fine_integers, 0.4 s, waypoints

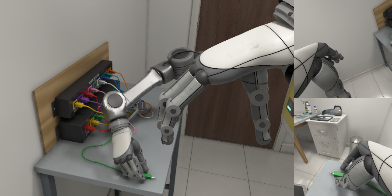R 576 98 21, -56 7 -82, 13 99 0, 10, tips 16 32 134, 17 70 135, 7 47 80, -11 43 71. L 463 404 396, 0 0 -100, -100 0 0, 104, tips 9 10 133, 25 -112 135, 6 -113 135, -11 -113 131. Base. Camera 535 696 585, 6 -89 -46, -100 -8 4
57632,9761,2055,-1726,-25324,-471,1024,1551,3203,13417,1684,6975,13506,710,4719,8006,-1066,4325,7137,46259,40352,39615,22205,-22204,-23,10370,877,991,13309,2491,-11246,13485,648,-11255,13531,-1139,-11325,13129,0,0,0

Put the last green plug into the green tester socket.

57412,9757,1502,-1648,-25332,-442,771,1608,3541,13404,1679,6840,13506,707,4713,7951,-1068,4348,7064,46265,40341,39617,22210,-22210,-19,10370,877,990,13309,2492,-11246,13485,648,-11255,13531,-1140,-11325,13129,21,1,4
